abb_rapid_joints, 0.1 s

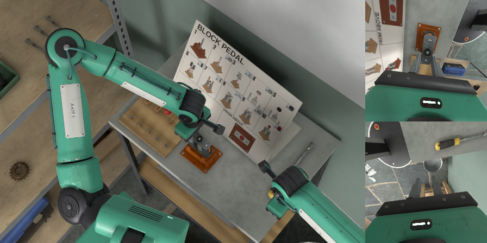R joints 122 41 -110 127 -69 77 -11, 425 -145 203, -1 1 -100, 100 0 -1, 29. L joints -49 138 45 126 107 -62 -21, 455 206 136, 0 0 -100, -100 0 0, 28. Torso joints 605. Base. Camera -24 -319 1857, 26 31 -91, 65 -75 -7
T_ROB_R: MoveAbsJ [121.8,41.4,-110.0,127.3,-69.2,77.5,-10.7], vmax, fine, tool0;
T_ROB_R: g_MoveTo 28.8;
T_ROB_L: MoveAbsJ [-49.1,138.5,44.9,126.4,106.8,-61.6,-21.4], vmax, fine, tool0;
T_ROB_L: g_MoveTo 28.0;
Set_torso [604.7];
Set_base [0.0,0.0,0.0];

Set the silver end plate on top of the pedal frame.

T_ROB_L: MoveAbsJ [-49.5,138.5,44.7,126.4,106.4,-61.2,-21.3], vmax, fine, tool0;
T_ROB_L: g_MoveTo 0.0;
Set_base [0.2,0.1,0.0];
